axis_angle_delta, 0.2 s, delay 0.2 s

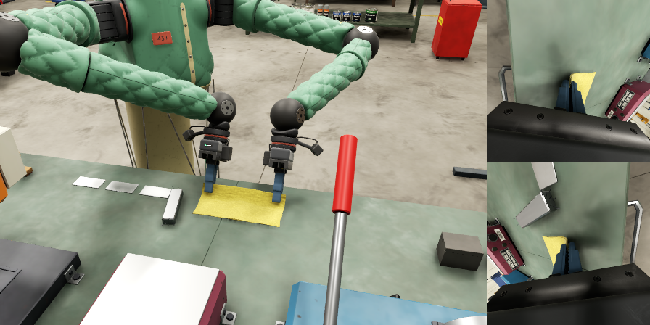R 720 -166 20, 40 -40 -82, -58 58 -57, 3. L 846 -41 19, 40 -41 -82, 58 -59 57, 3. Camera 1492 -519 636, -72 43 -54, 52 85 -2

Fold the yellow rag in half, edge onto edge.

right position: -0.1 0.0 0.3; rotation: -0.77 -0.63 0.00 0.4; gripper: 4.3
left position: -0.1 0.1 0.3; gripper: 3.0
